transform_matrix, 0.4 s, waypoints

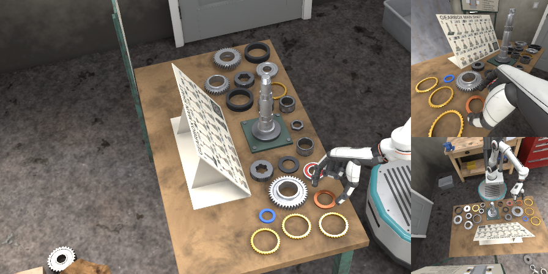R 649 273 44, 48 31 -82, 55 -84 0, 49, tips 22 19 177, 22 113 178, 9 63 91, -14 60 81, -32 59 73. Camera 1065 1255 1510, -4 -66 -75, -98 15 -9
matrix: 0.685 0.547 0.481 0.649 0.450 -0.837 0.311 0.273 0.573 0.004 -0.819 0.044; gripper: 0.049; thumb: 0.022 0.019 0.177; index: 0.022 0.113 0.178; middle: 0.009 0.063 0.091; ring: -0.014 0.060 0.081; little: -0.032 0.059 0.073

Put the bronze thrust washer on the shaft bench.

matrix: 0.685 0.547 0.481 0.627 0.450 -0.837 0.312 0.263 0.573 0.003 -0.819 0.129; gripper: 0.055; thumb: 0.022 0.014 0.177; index: 0.022 0.119 0.178; middle: 0.009 0.062 0.104; ring: -0.014 0.057 0.092; little: -0.030 0.056 0.081
